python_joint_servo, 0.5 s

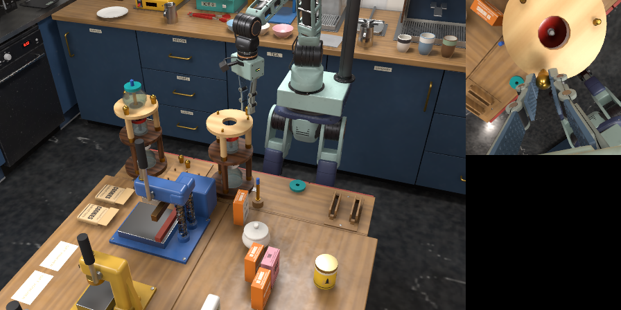R joints -10 14 -25 94 6 74 12, 481 -89 332, 0 0 -100, -48 -88 0, 20. Torso joints 422. Base. Camera 1775 402 1172, -74 -31 -60, -37 93 -3
arm.servo_j([-0.170, 0.246, -0.436, 1.634, 0.106, 1.285, 0.214])
arm.gripper.move(0.020)
torso.move(0.422)
base.move(0.000, 0.000, 0.000)

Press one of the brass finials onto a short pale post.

arm.servo_j([-0.173, 0.243, -0.435, 1.667, 0.103, 1.243, 0.216])
arm.gripper.move(0.000)
